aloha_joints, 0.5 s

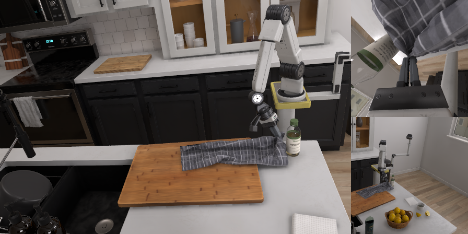R joints 36 20 135 46 41 -42, 392 -96 69, 20 44 -87, -50 -72 -48, 3. Camera 1486 -233 819, -84 -23 -49, -17 97 -16
[0.633, 0.348, 2.363, 0.801, 0.721, -0.738, 0.04]

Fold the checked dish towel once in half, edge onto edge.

[0.638, 0.361, 2.371, 0.832, 0.723, -0.731, 0.03]
